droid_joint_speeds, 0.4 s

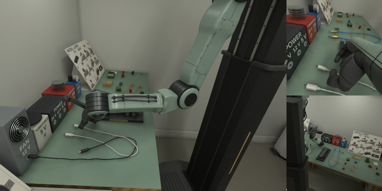R joints -8 10 88 -46 -98 128, 580 -101 795, 42 -21 -88, -45 -89 0, 12, tips 22 35 129, 23 78 130, 8 52 89, -13 48 80. Torso joints 661. Base. Camera 524 531 1263, -28 -85 -46, -96 27 9

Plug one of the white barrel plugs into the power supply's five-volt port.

[0.07, 0.13, -0.30, 0.01, 0.14, 0.10, 0.90, 0.000, 0.000, 0.000, 0.000, 0.000, 0.000, 0.000, 0.000, 0.000, 0.000, 0.000, 0.000, 0.000, 0.000, 0.000, 0.000]
